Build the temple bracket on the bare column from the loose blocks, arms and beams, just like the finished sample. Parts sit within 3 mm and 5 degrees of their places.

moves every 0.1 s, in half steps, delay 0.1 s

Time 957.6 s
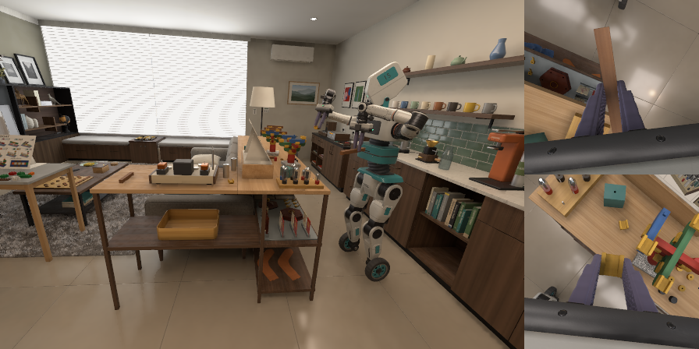C519 R599547690466591477445500583033e636523769 L645573615500600500556500417019e686519555

B560496425
B558496428
B554496433
B549497439
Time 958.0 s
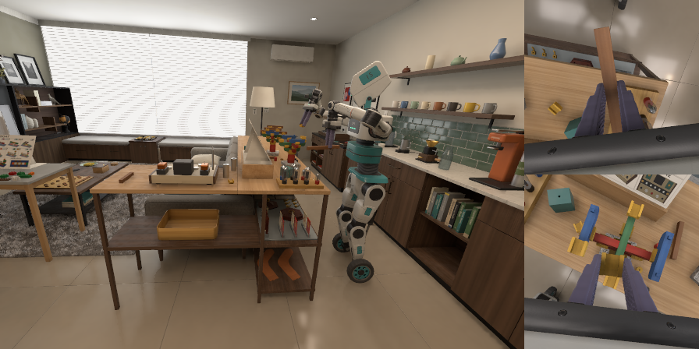C519 R580547714463591484462500593033e632523781 L610573632500600499538500408019e645519562

B543498447
B535498456
R502498498 B526499467
L504498499 B517500479
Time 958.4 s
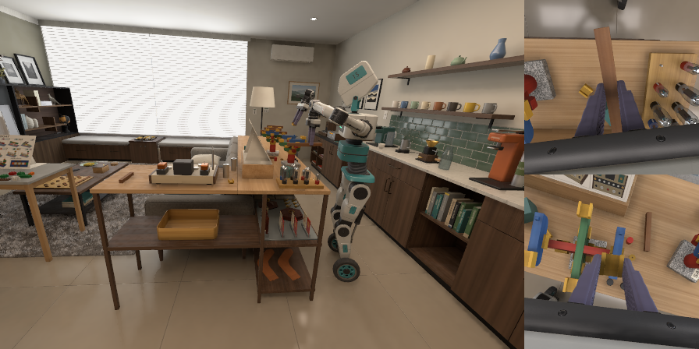C519 R568547736461591491478501598033e631523796 L585573650500600499523499403019e602519579

B508500490
R501500496 L503500495
hold
hold
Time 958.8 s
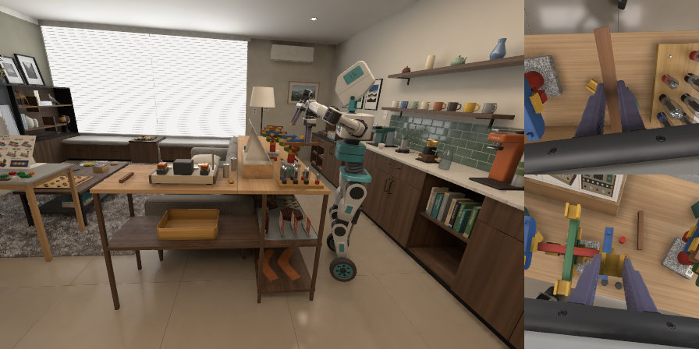C519 R567547738460591492480500598033e631523797 L583573652499600500521500402019e599519580

hold
hold
hold
hold
R510512506 L500480502
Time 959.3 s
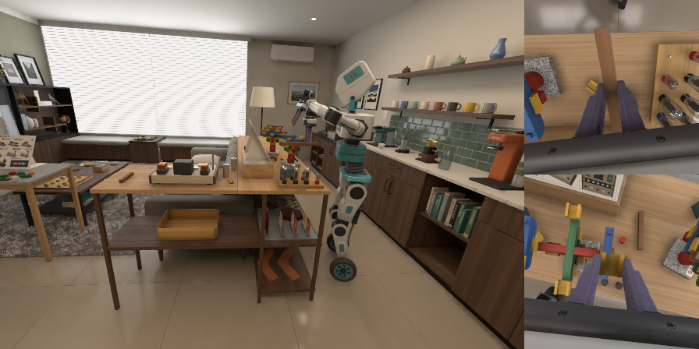C519 R567547738460591492480500598033e631523797 L583573652499600500521500402019e599519580

R520526514 L499458506
R530540524 L499438523
R540554532 L495428542
R547564536 L491434570
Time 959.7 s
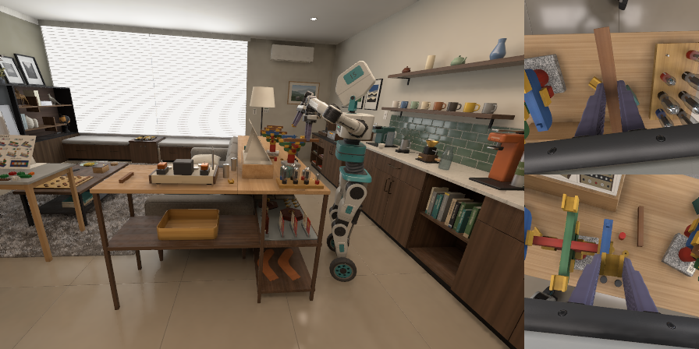C519 R572554742460591492480500598033e638529804 L582562655499600500521500402019e597513586

R550566538 L491448594e474454592
R544560533 L490468607e476460602
R537548526 L487484614e481472605
R527534519 L485496614e485484606
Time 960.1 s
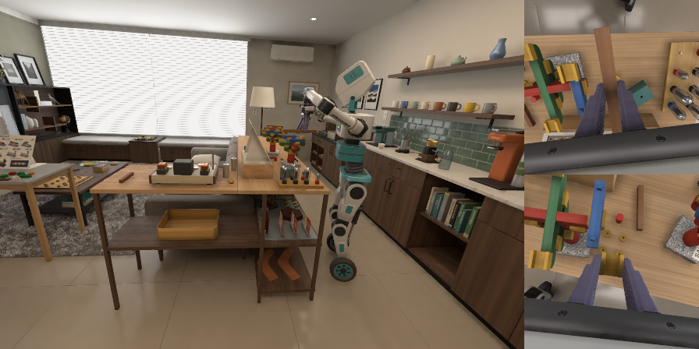C519 R581567749460591492480500598033e648535811 L581553673500600499521499402019e592506603

R517524512 L485506614e489492605
R508512506 L487520612e493502602
L488532607e498512597
R500500500 L489548585502498502500e498522574
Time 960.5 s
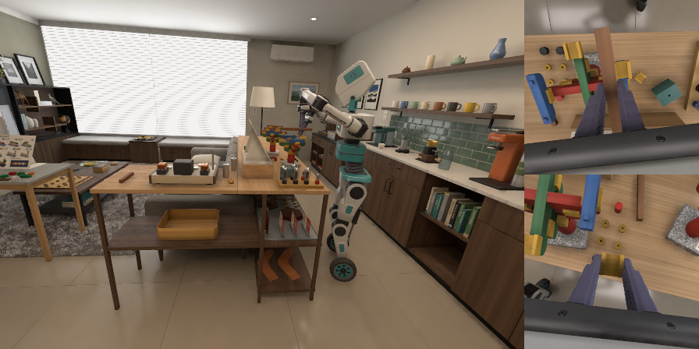C519 R586572752460591492480500598033e654537814 L577555702500600499521499402019e590504633

L491560559e497526548
L493558532
L496548511
L498530502
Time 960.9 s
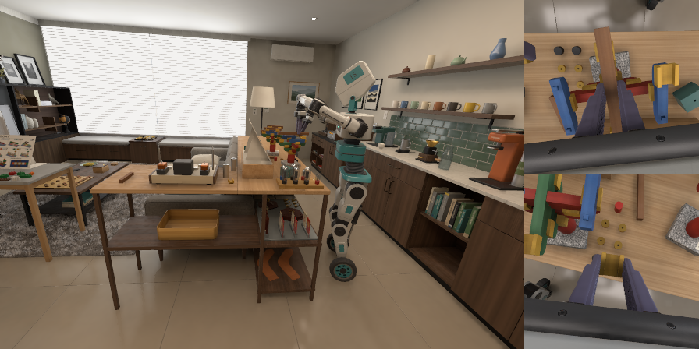C519 R585572752460591492480500598033e654538814 L576566713500600499522499402019e588510640

L500514500
hold
hold
hold
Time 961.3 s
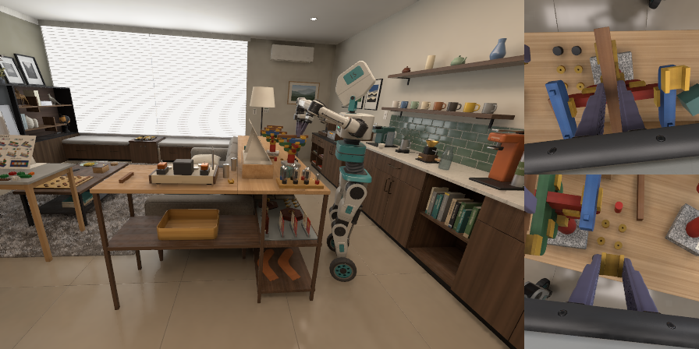C519 R585572752460591492480500598033e654538814 L576569713500600500522500402019e588511640

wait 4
L500508500
L500516502
L500518502
L500516500
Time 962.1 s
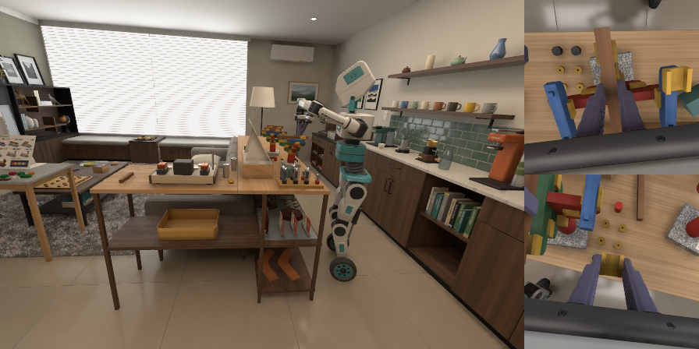C519 R586572752460591492480500598033e654538814 L576571713500600500522500402019e588512640

L500512500
L500510500
L500510500
L502510500500502500500
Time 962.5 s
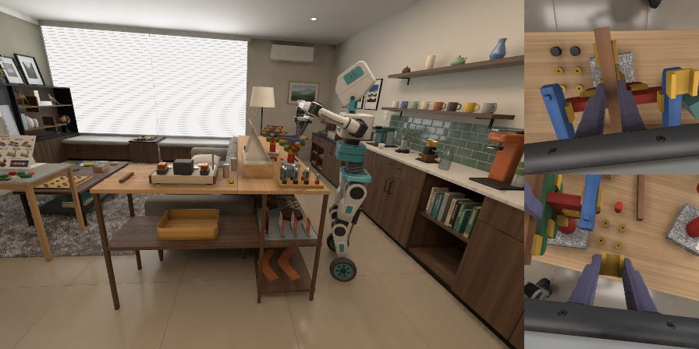C519 R585572752460591492480500598033e654538814 L576575714500600500522500402019e587513640

L502506500
hold
hold
L500500500500500500513
hold
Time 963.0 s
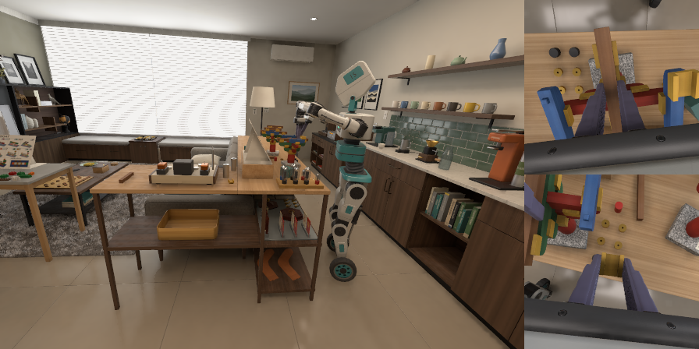C519 R585572752460591492480500598033e654538814 L576576713500600500521500402019e587514639

hold
hold
hold
hold
L500492500
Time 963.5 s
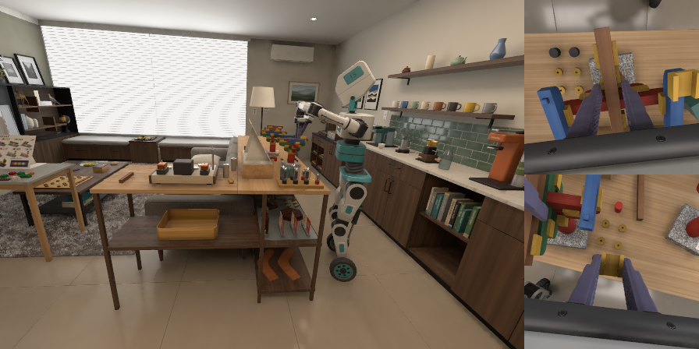C519 R585572752460591492480500598033e654538814 L576576713500600500521500402032e587514639

L500478500
R496492501 L500456498502498498526
R486476503 L498434492502494498500
R467468508 L491422471501490496500
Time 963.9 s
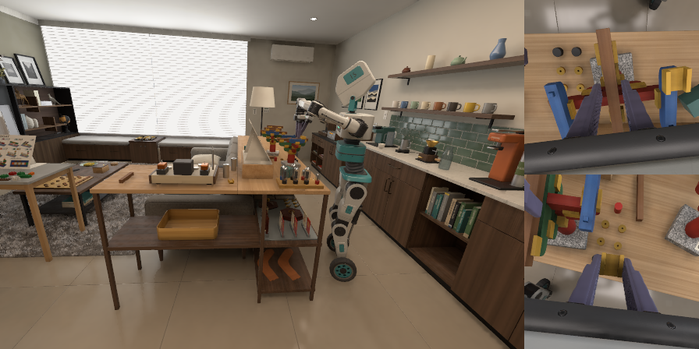C519 R584570752460591492480500598033e652537814 L576566713501600501523500403032e588510639

R438470516 L484426438502484491500
R417476505 L475444407503478487500
R407482480 L471468392503476487500e498496402
R418484453 L470492386505476487500
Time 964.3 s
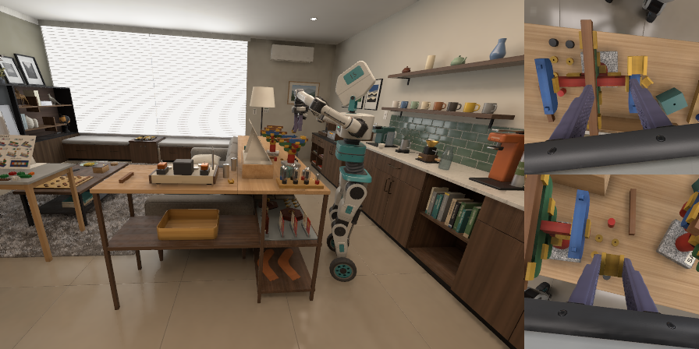C519 R568564752461592491480501598033e641534807 L571554694508600504538501407058e588507623

R441486431501498504500 L470510388505474487500
R463488426 L473534398507472484500
R479490437500500502500 L476560411507472486500
R488494456 L482586432507472486500
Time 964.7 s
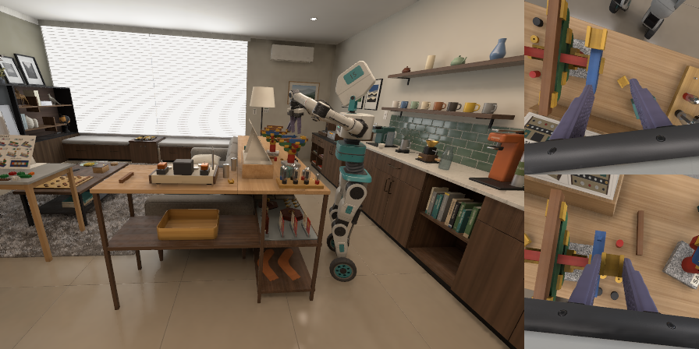C519 R558562738461592492479500598033e628531796 L565561671517598513556501417058e589515600

R494498473 L490606457507472486500e512556434
R497498488 L493616479509472488500e511554448
L497618495510474490500
R500500498 L500614502508476492500
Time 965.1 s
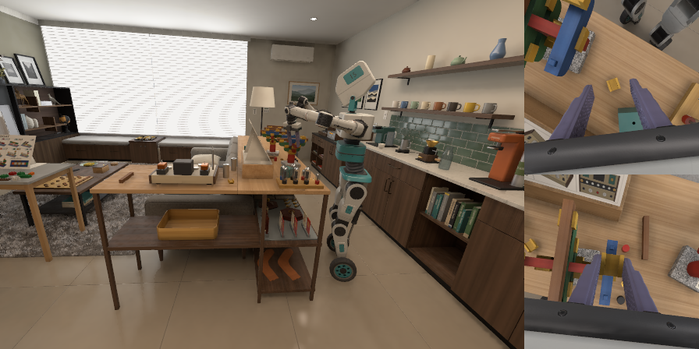C519 R557561734460591492479500598033e626531794 L563586665523594524573500431058e591528588

L501608504509480494500
L498592502507484496500
L500574502505488497500
L500552502503492497500
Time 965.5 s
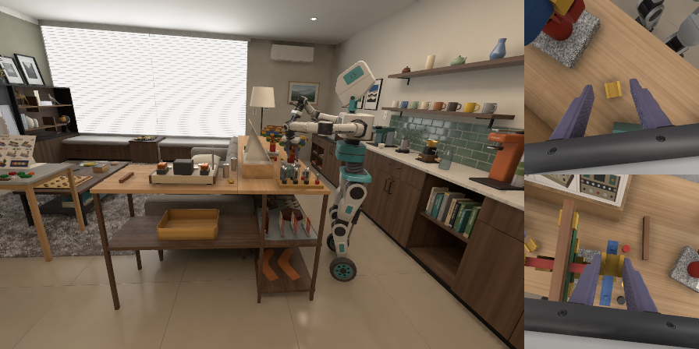C519 R557561734460591492479500598033e626531794 L564607666523592532581500441058e592539584

L500532500502494500500
L498516500
L500506500
hold
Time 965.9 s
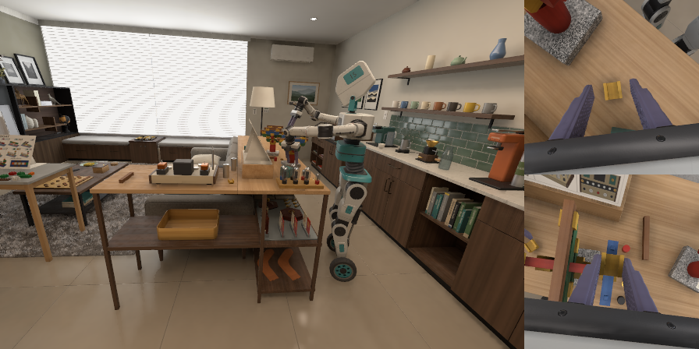C519 R557561734460591492479500598033e626531794 L564612666523592533582500443058e593541584

hold
hold
R485504497 L498510500
R468510493 L498526500
R463512492 L498544500e497512507
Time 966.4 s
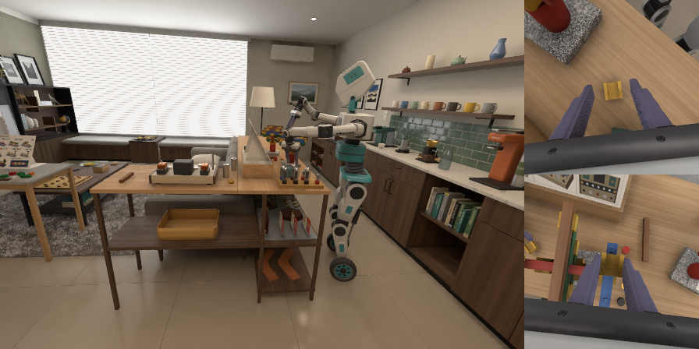C519 R555562733460591491479500598033e625531793 L563613666522592533582500443058e592541584

R470512493 L498554500e496516509
R481510496 L500548502502500500500e497518507
R489508498 L500538502
R496506499 L500524500500500500500
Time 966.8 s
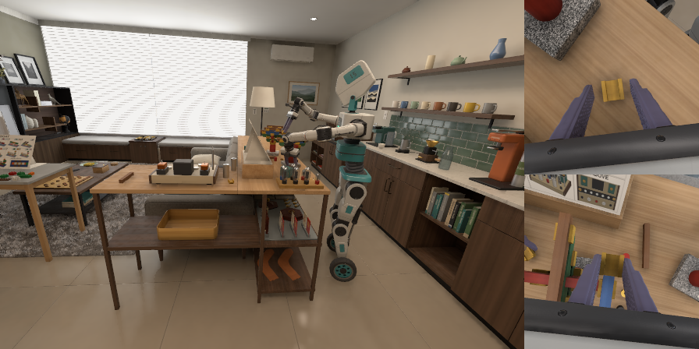C519 R549564732460591491479500598033e622531789 L563625667523591534582500443058e592546586

R500506500 L500514500
R500508500
R500512500
R502512500
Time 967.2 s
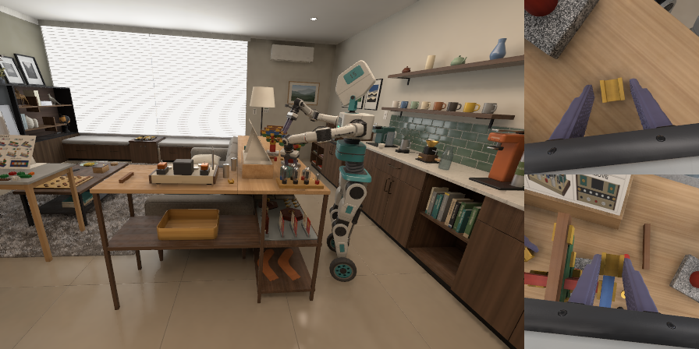C519 R549566732460591492479500598033e622532790 L563627667523591534582500443058e592546586

R502510500500498500500 L500500498
hold
hold
L500500500500500500463
